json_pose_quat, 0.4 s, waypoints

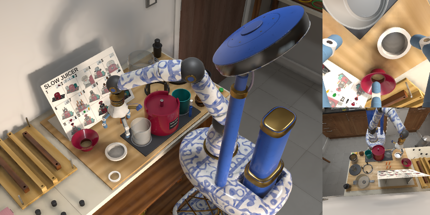R 415 294 150, 0 -1 -100, -28 96 -1, 116, tips 0 -66 147, 57 33 147, -57 33 147. Base. Camera -516 971 1433, 49 -50 -72, -71 -71 0
{"arm": {"position": [0.415, 0.294, 0.150], "rotation": [0.000, 0.139, -0.990, 0.004], "gripper": 0.116, "thumb": [0.000, -0.066, 0.147], "index": [0.057, 0.033, 0.147], "middle": [-0.057, 0.033, 0.147]}, "base": [0.000, 0.000, 0.000]}

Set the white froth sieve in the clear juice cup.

{"arm": {"position": [0.395, 0.350, 0.063], "rotation": [0.001, 0.174, -0.985, -0.001], "index": [0.058, 0.033, 0.147]}}
